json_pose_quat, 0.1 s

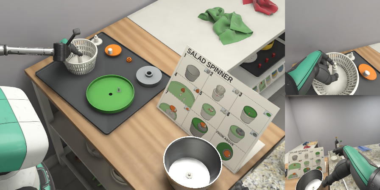R 481 -305 1242, 38 69 -62, 92 -20 34, 96, tips 15 -12 123, 21 106 124, 4 106 125, -13 107 122, -28 104 102. L 414 628 975, 58 16 -80, 23 -97 -2, 19, tips 15 -23 124, 15 -70 126, 7 -44 74, -10 -41 66, -21 -39 60. Base. Camera 149 -546 2035, 30 58 -76, 90 -44 1
{"right": {"position": [0.481, -0.305, 1.242], "rotation": [0.133, -0.651, -0.620, -0.417], "gripper": 0.096, "thumb": [0.015, -0.012, 0.123], "index": [0.021, 0.106, 0.124], "middle": [0.004, 0.106, 0.125], "ring": [-0.013, 0.107, 0.122], "little": [-0.028, 0.104, 0.102]}, "left": {"position": [0.414, 0.628, 0.975], "rotation": [0.049, -0.943, -0.107, -0.313], "gripper": 0.019, "thumb": [0.015, -0.023, 0.124], "index": [0.015, -0.070, 0.126], "middle": [0.007, -0.044, 0.074], "ring": [-0.010, -0.041, 0.066], "little": [-0.021, -0.039, 0.060]}, "base": [0.000, 0.000, 0.000]}

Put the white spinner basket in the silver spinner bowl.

{"left": {"gripper": 0.013, "thumb": [0.015, -0.026, 0.124], "index": [0.015, -0.064, 0.126], "middle": [0.006, -0.044, 0.074]}}
